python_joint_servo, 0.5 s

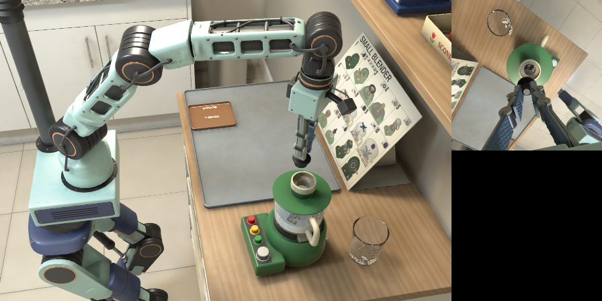R joints 38 33 28 53 -14 98 26, 541 -221 332, -1 1 -100, -66 -75 -1, 16. Torso joints 336. Base. Camera 246 -964 1080, 12 71 -70, 99 -16 0
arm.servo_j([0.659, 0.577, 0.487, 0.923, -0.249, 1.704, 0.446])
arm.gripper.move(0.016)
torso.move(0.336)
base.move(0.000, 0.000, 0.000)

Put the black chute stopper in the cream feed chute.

arm.servo_j([0.680, 0.600, 0.470, 0.955, -0.254, 1.646, 0.418])
arm.gripper.move(0.000)
